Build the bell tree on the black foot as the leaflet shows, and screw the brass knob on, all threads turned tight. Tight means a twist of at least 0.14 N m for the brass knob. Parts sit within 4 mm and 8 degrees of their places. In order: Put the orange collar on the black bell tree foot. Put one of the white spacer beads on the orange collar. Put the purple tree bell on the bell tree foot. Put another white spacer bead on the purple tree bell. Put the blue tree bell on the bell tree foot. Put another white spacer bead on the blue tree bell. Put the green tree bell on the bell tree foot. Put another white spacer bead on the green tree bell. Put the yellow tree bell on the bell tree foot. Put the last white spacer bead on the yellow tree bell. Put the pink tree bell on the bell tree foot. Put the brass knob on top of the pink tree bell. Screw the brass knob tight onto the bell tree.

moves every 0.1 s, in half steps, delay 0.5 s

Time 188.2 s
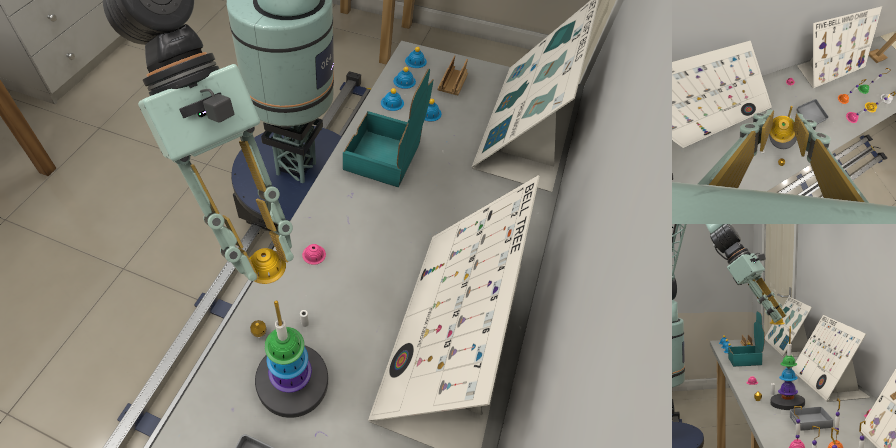C552 R473646350532579447414501449042e458515493

hold
R504500493
R509500484
R517502470
R522506460
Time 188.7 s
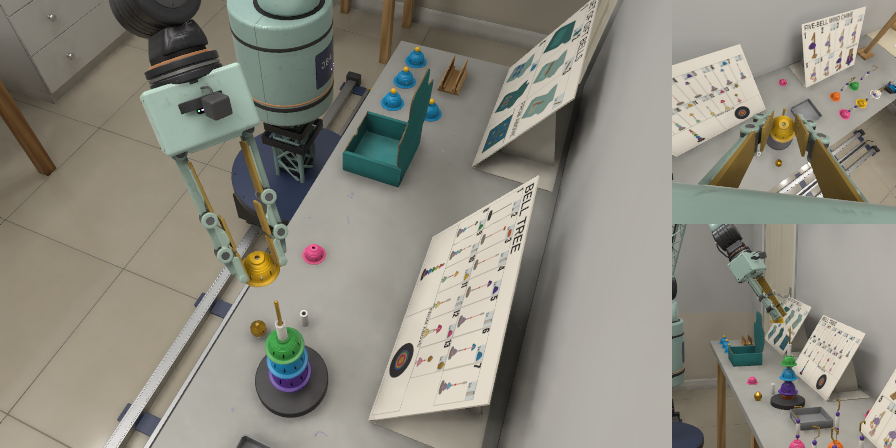C552 R472645348529579445412499453042e459514493

R525512455
R523522458
R513528473
R506532490
R501528498
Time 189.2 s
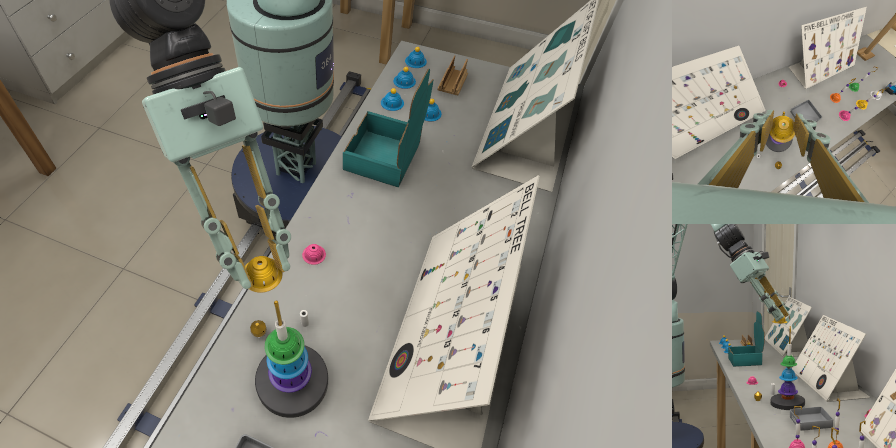C552 R474645343529579446412500453042e460517489

R500518500
R499510502
R499510502
R500512500
R500512500
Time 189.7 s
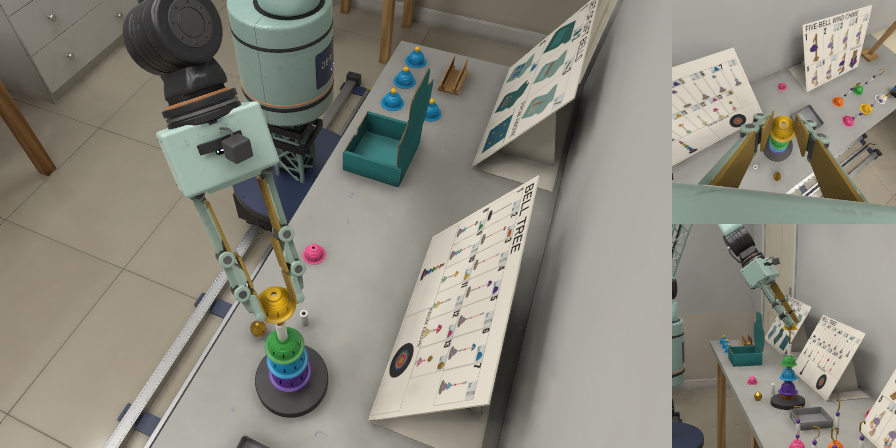C552 R478652337529579446412500453042e461522483

hold
R500502500
hold
hold
R500512500
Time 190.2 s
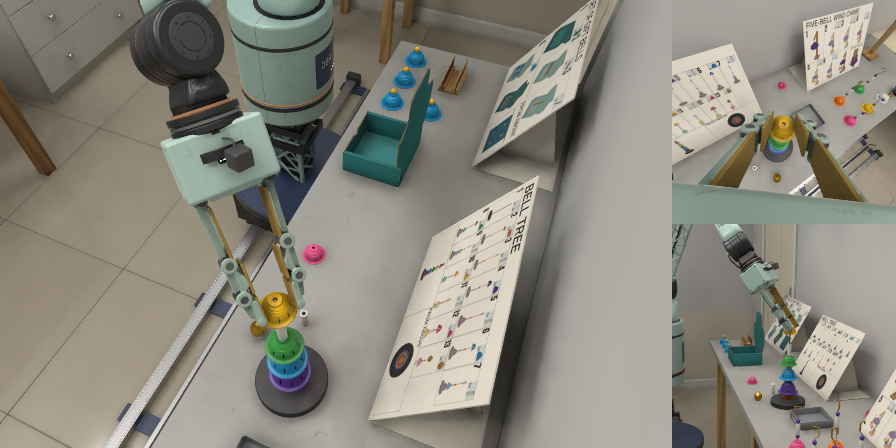C552 R478655337529579445412499453042e461523482

R500528500
R500550500
R502560501
R500554500
R500542500
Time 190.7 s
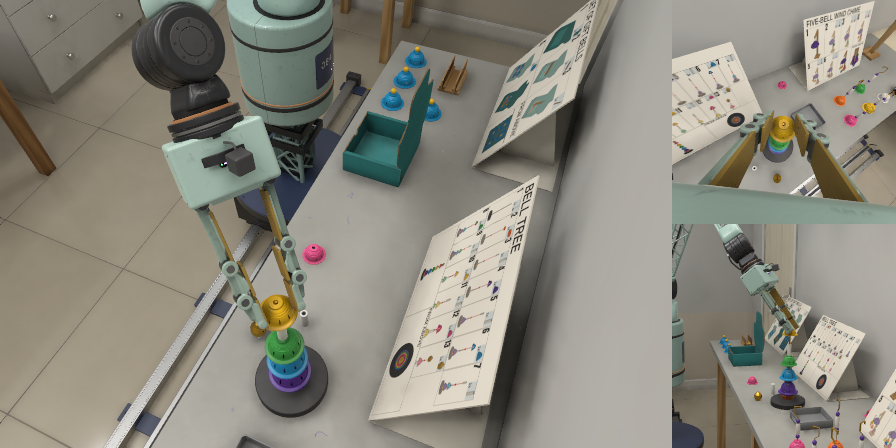C552 R478655337529579445412499453042e461524481

R499524502
R499512502
R500504500
hold
hold
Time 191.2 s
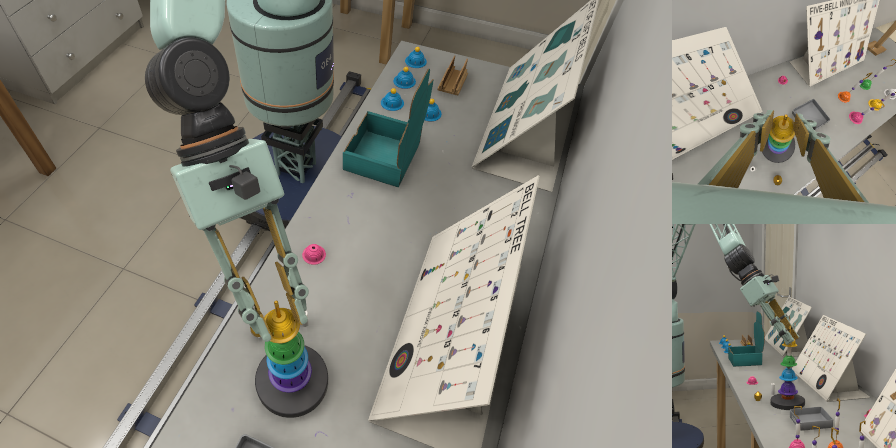C552 R478668337529579445412500453042e460529476

hold
R500500500501500498520
hold
R499500502500500500500
hold
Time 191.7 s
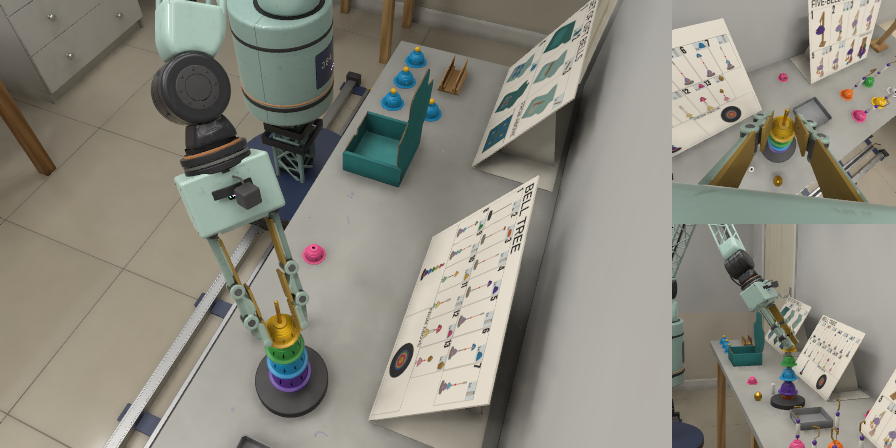C552 R478670337529579445412500453042e460529475

R500500500
hold
R499500502
R494496510
R488492525
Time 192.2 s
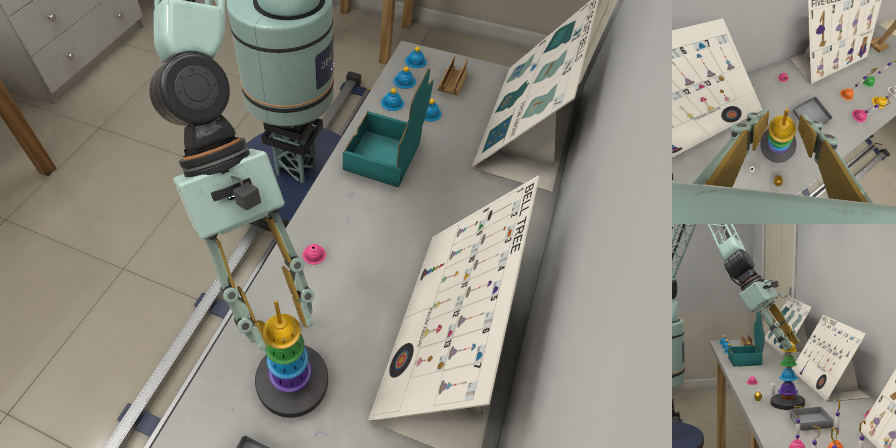C552 R478670337529579446412500453063e460529475

R479492550
R473502574
R479532582498498499500
R494564577
R511592563501498498500
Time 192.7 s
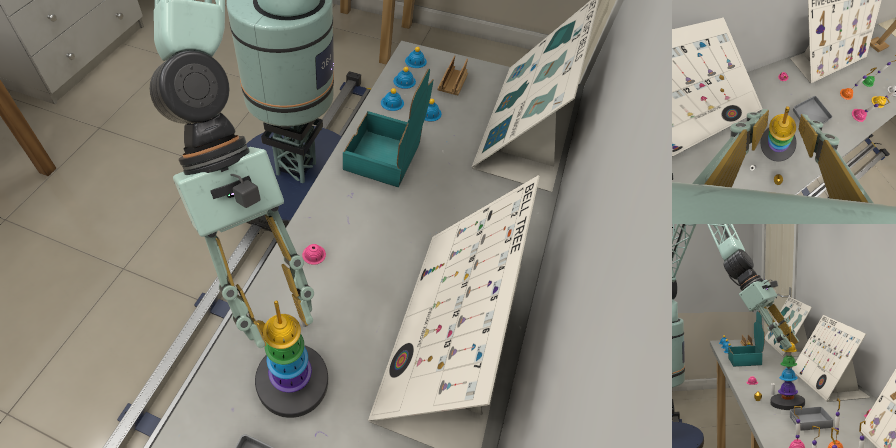C552 R477670339529579445412500453063e460528476

R520600550501498498500
R523604540501496498500
R525602537
R523590533500498500500
R520576530498498499500
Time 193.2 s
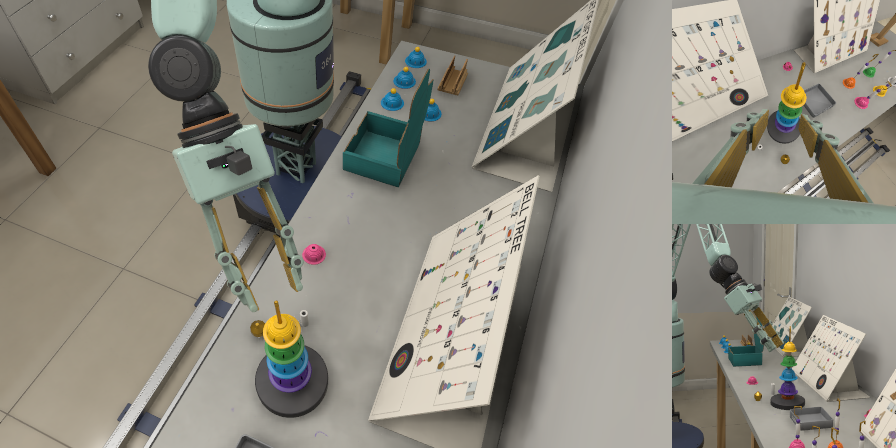C552 R474679358530577444412499453063e457524481

R513554521
R508540514
R507522508
R503514506
R502510505
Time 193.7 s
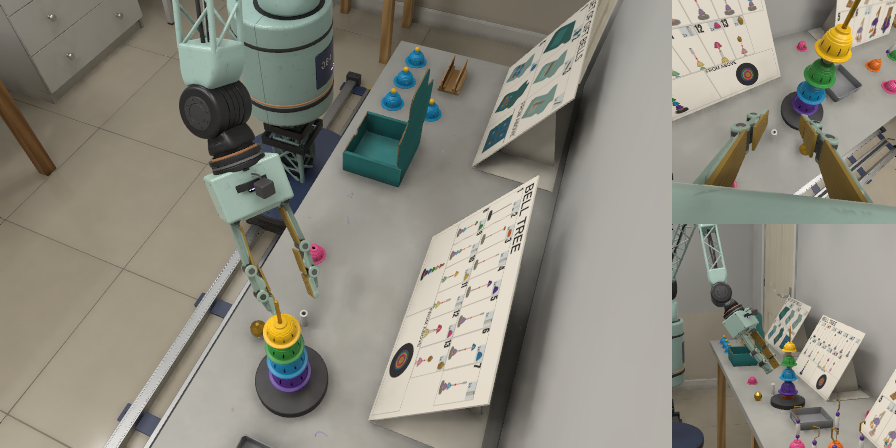C552 R479703366531576443413500451063e458535470

R503506504
R502504501
hold
hold
hold
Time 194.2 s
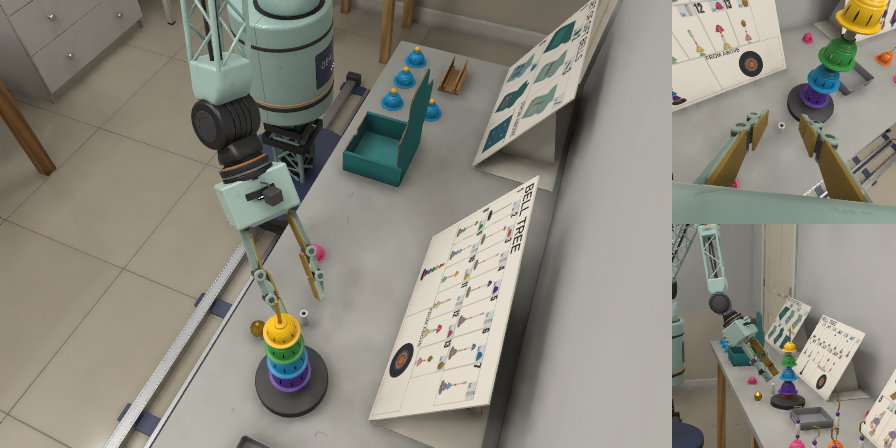C552 R481710369532576443413500451063e458538466

R503508495500500500467
R506520490
R508536486
R507542488
R505540491
R502528497
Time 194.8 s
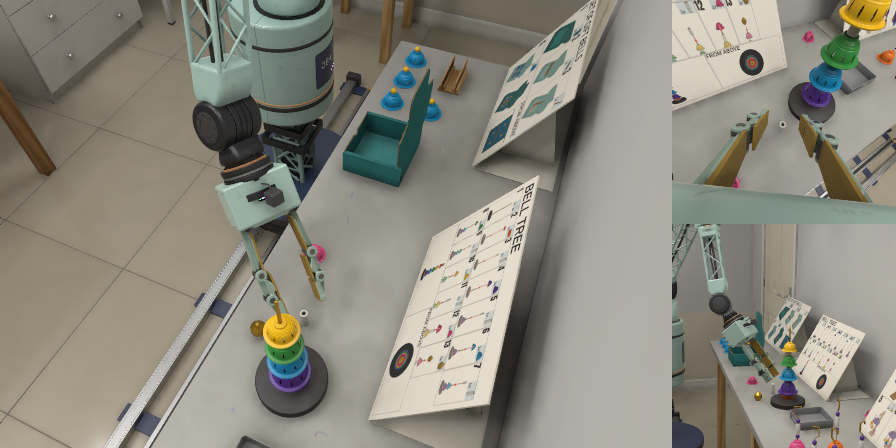C552 R481710369532576443413500451063e458539466

R500514500
R500508500
hold
hold
hold
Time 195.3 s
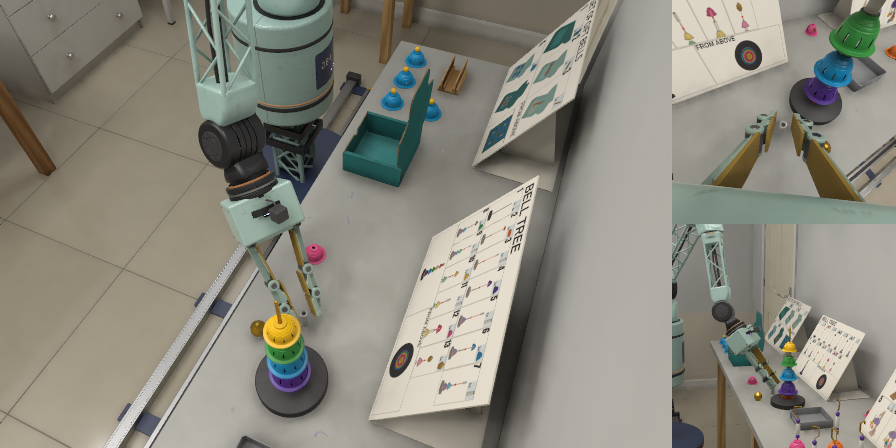C552 R483719366532576444413500451030e459546460

R500500500500500500471
hold
hold
hold
hold
hold
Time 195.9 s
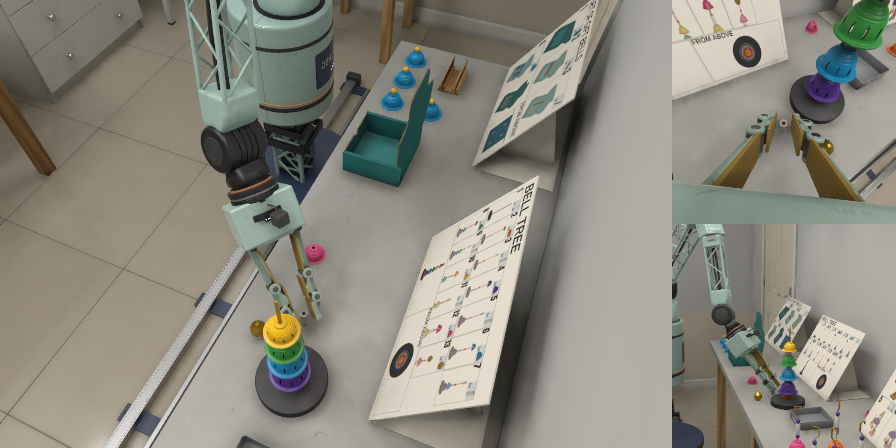C552 R483720366532576443413500451029e459547459

R500494500
R500482500
R500458500
R499432497
R495410493
R492396486
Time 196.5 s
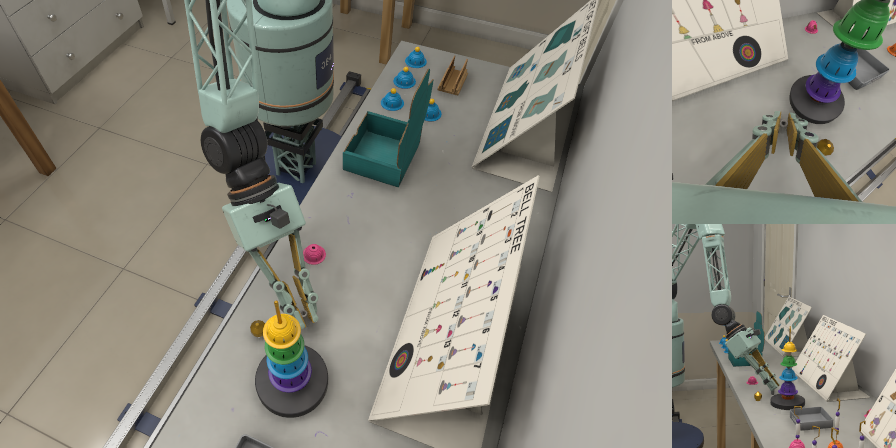C552 R483720366532576443413500451014e459547459

R487390482
R486390476
R483390472500502500500
R481392469
R481392469
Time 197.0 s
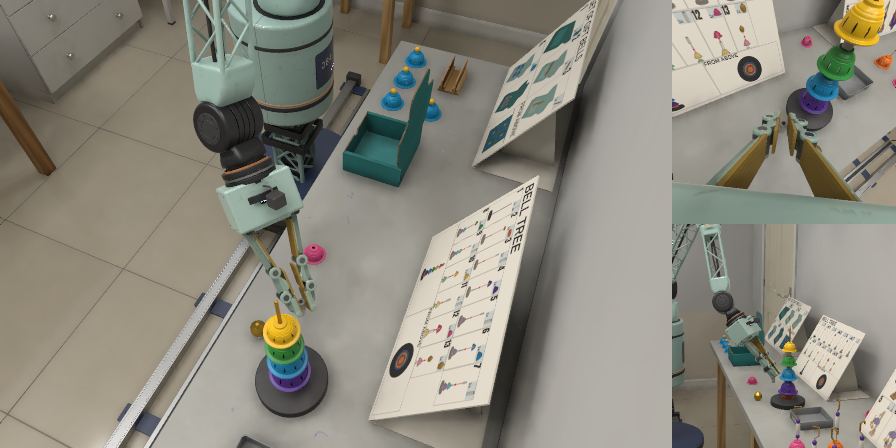C552 R482702364532576443413500451014e459535470

R482394467
R484394468498502499500
R483398470
R483408472498502499500
R486422476
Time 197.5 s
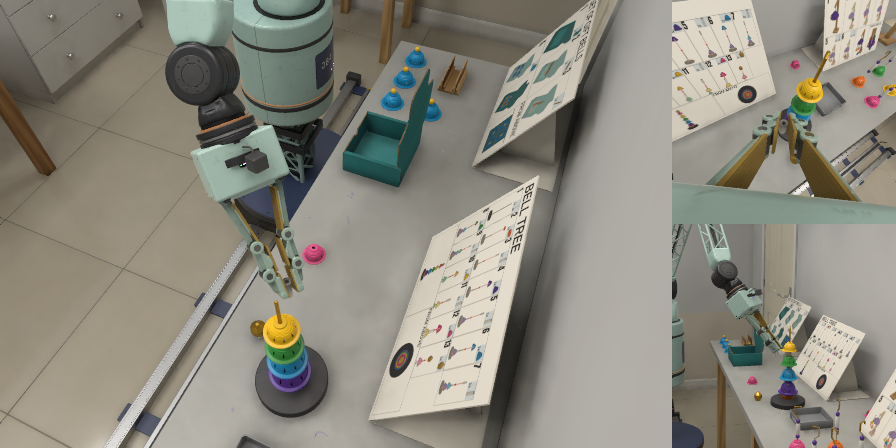C552 R477674358531576443412500452014e459522484

R490442481
R493458487
R496474491
R497484494
R497490496
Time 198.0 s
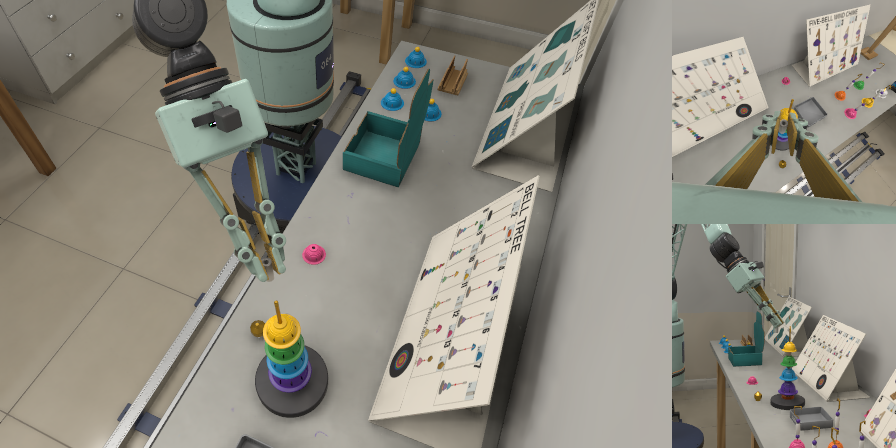C552 R473650351531576443412500453014e458515493

R499494497
hold
hold
hold
R503500495
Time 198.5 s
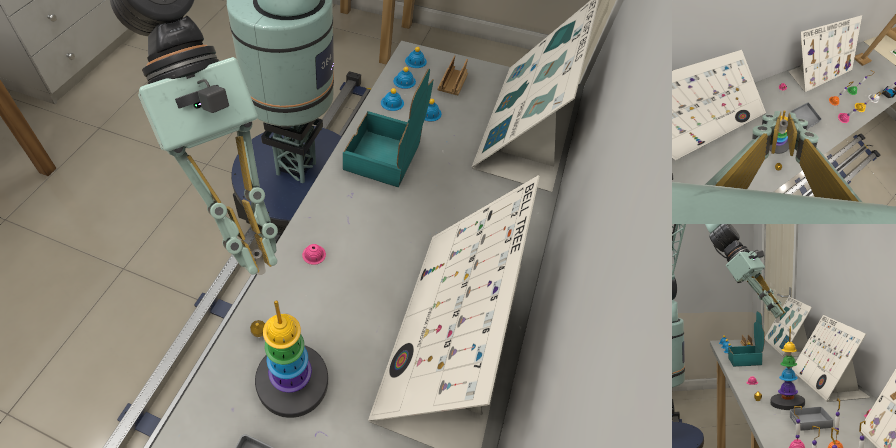C552 R472643348531576443412500453014e458513495

R507502488
R514504476
R519504465
R521504462
R521502466
R516502475
